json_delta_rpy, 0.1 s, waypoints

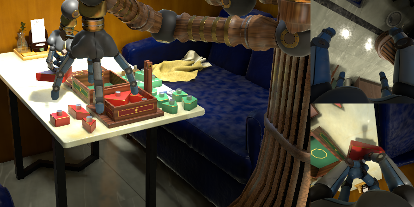R 741 -618 161, 24 -25 -94, 65 -68 35, 0, tips 0 13 156, 19 0 178, 0 -25 113, -18 -1 178. L 652 184 358, 0 0 -100, 0 -100 0, 195, tips 0 110 179, 110 0 179, 0 -110 179, -110 0 179. Base. Camera 772 1526 895, -20 -90 -39, -98 20 2

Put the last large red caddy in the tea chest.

{"right": {"position": {"x": -85.6, "y": 79.2, "z": 110.0}, "rotation": {"roll": 0.4, "pitch": 0.4, "yaw": 32.2}, "thumb": {"thumb_x": 0.0, "thumb_y": 1.7, "thumb_z": -1.3}, "index": {"index_x": -13.1, "index_y": 0.3, "index_z": -7.0}, "middle": {"middle_x": 0.0, "middle_y": -1.4, "middle_z": 1.1}, "ring": {"ring_x": 12.9, "ring_y": 0.2, "ring_z": -6.9}}, "left": {"position": {"x": -0.5, "y": 0.2, "z": 0.5}, "rotation": {"roll": 0.0, "pitch": -0.1, "yaw": 0.0}}, "base": {"forward": 0.1, "left": -0.4, "turn_left": 0.0}}
